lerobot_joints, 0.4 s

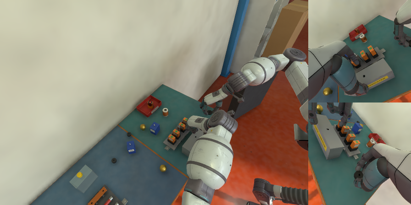R joints 130 78 -84 136 -106 67 -138, 594 -258 71, 0 0 -100, 94 34 0, 21, tips 21 36 153, 33 79 154, 8 77 154. L joints 132 33 -82 126 64 -88 78, 628 -52 110, 0 0 -100, -96 26 0, 48, tips 21 -11 153, 21 -105 155, 9 -55 93. Torso joints 273. Base. Camera 555 453 923, 35 -57 -74, -90 -42 -10
{"right_j1.pos": 130.4, "right_j2.pos": 78.2, "right_j3.pos": -84.3, "right_j4.pos": 136.1, "right_j5.pos": -106.2, "right_j6.pos": 67.3, "right_j7.pos": -137.9, "right_grip.pos": 18, "right_thumb_x.pos": 21.5, "right_thumb_y.pos": 36.3, "right_thumb_z.pos": 153.1, "right_index_x.pos": 33.5, "right_index_y.pos": 78.8, "right_index_z.pos": 154.3, "right_middle_x.pos": 8.4, "right_middle_y.pos": 76.7, "right_middle_z.pos": 154.4, "left_j1.pos": 132.4, "left_j2.pos": 32.7, "left_j3.pos": -82.0, "left_j4.pos": 126.1, "left_j5.pos": 64.3, "left_j6.pos": -88.1, "left_j7.pos": 77.8, "left_grip.pos": 40, "left_thumb_x.pos": 21.4, "left_thumb_y.pos": -11.4, "left_thumb_z.pos": 153.2, "left_index_x.pos": 21.2, "left_index_y.pos": -105.2, "left_index_z.pos": 154.6, "left_middle_x.pos": 8.8, "left_middle_y.pos": -54.5, "left_middle_z.pos": 92.9, "t1.pos": 273.1, "forward.pos": 0.0, "left.pos": 0.0, "turn_left.pos": 0.0}

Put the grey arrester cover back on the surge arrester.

{"right_j1.pos": 130.4, "right_j2.pos": 78.2, "right_j3.pos": -84.3, "right_j4.pos": 136.1, "right_j5.pos": -106.2, "right_j6.pos": 67.3, "right_j7.pos": -137.9, "right_grip.pos": 5, "right_thumb_x.pos": 23.5, "right_thumb_y.pos": 57.3, "right_thumb_z.pos": 147.1, "right_index_x.pos": 32.3, "right_index_y.pos": 65.6, "right_index_z.pos": 150.0, "right_middle_x.pos": 8.2, "right_middle_y.pos": 68.8, "right_middle_z.pos": 151.4, "left_j1.pos": 129.7, "left_j2.pos": 33.1, "left_j3.pos": -83.6, "left_j4.pos": 127.3, "left_j5.pos": 60.7, "left_j6.pos": -87.0, "left_j7.pos": 78.3, "left_grip.pos": 33, "left_thumb_x.pos": 21.4, "left_thumb_y.pos": -18.1, "left_thumb_z.pos": 153.2, "left_index_x.pos": 21.2, "left_index_y.pos": -98.2, "left_index_z.pos": 154.6, "left_middle_x.pos": 8.8, "left_middle_y.pos": -54.3, "left_middle_z.pos": 92.3, "t1.pos": 273.1, "forward.pos": 0.0, "left.pos": -0.1, "turn_left.pos": 0.0}
